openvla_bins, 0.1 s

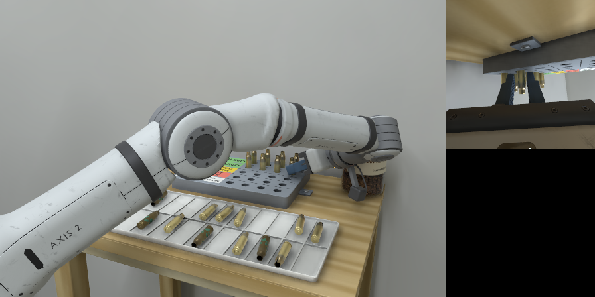R 164 44 928, -52 28 81, -80 17 -57, 19. Camera 355, 0 -96 -29

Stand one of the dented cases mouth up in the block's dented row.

129 126 125 128 128 128 45
